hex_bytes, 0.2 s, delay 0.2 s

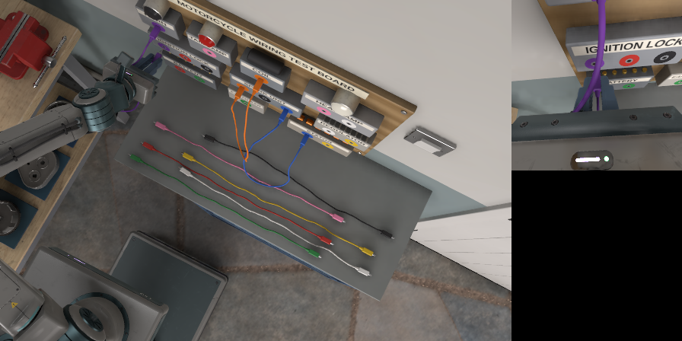R -233 1094 427, 38 61 69, 88 -1 -48, 11. Base. Camera 1335, 0 99 16, 100 0 0

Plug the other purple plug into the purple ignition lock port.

8197F388C800800800FFE800800800
